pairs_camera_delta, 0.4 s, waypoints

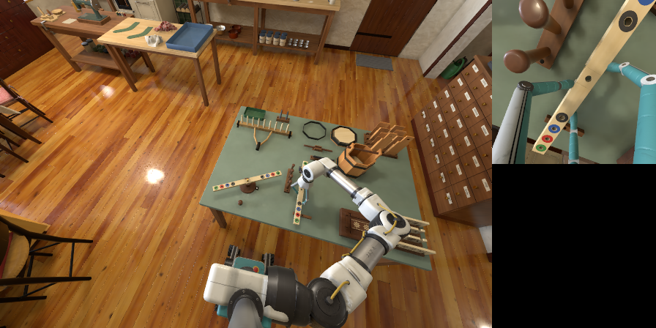R 330 182 1136, 1 52 86, 96 24 -15, 78, tips 0 -5 197, 57 33 200, -56 32 200. Base. Camera 1908, -1 -52 -86

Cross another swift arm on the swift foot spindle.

position x=-18 y=-50 z=-78 rotation rx=-0.1 ry=-0.3 rz=+0.4 grip=-15 thumb thumb_x=+0 thumb_y=+12 thumb_z=-5 index index_x=-6 index_y=-11 index_z=+0 middle middle_x=+7 middle_y=-12 middle_z=+0 | base forward=+0 left=+1 turn_left=+0.0
